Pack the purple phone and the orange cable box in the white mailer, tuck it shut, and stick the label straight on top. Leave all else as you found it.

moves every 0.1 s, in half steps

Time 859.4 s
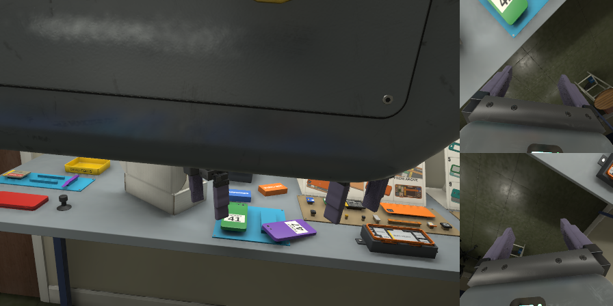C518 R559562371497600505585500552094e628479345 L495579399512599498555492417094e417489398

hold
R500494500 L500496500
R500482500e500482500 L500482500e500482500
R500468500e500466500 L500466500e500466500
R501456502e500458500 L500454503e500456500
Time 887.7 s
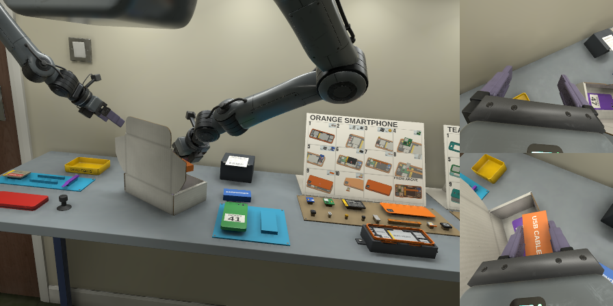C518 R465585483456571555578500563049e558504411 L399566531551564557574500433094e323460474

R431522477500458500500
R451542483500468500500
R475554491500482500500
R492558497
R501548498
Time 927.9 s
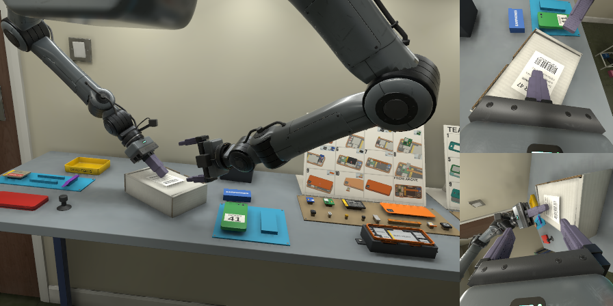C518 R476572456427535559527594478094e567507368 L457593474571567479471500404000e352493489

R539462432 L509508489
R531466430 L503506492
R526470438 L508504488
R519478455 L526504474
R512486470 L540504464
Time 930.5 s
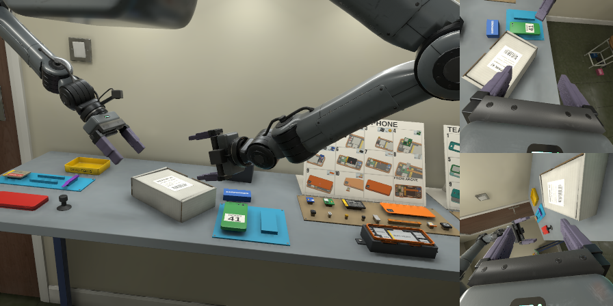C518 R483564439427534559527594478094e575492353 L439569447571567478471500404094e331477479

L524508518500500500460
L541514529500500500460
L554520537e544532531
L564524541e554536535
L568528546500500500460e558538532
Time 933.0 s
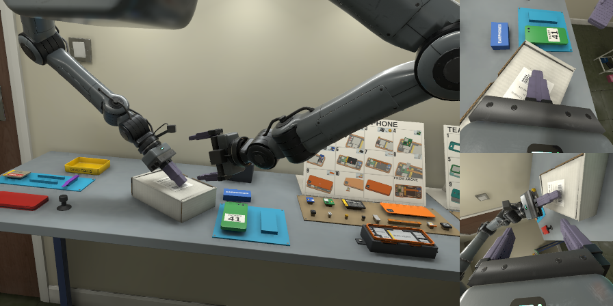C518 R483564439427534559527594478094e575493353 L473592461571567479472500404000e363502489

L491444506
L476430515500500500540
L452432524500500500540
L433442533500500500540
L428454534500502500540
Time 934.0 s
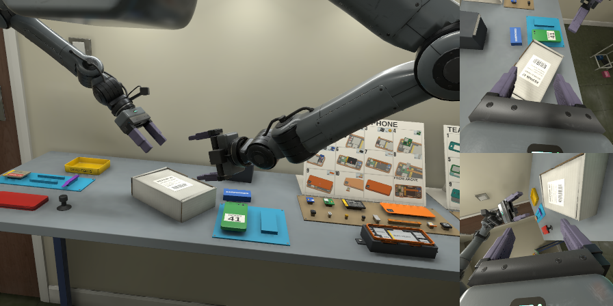C518 R483564439427534559527594478094e575493353 L450569472571567479472500404083e339478488

L501502498500500500500
hold
hold
hold
hold
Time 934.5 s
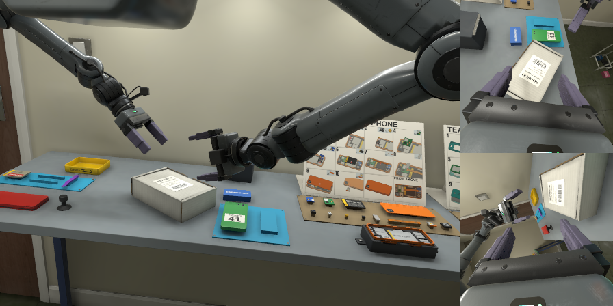C518 R483564439427534559527594478094e575493353 L451569472571567479472500404094e339478488

hold
hold
hold
hold
hold
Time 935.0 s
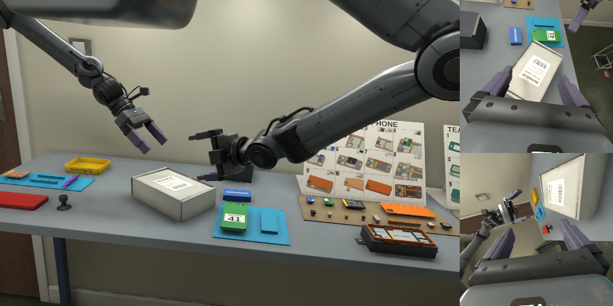C518 R483564439427534559527594478094e575493353 L451569472571567479472500404094e339478488

done
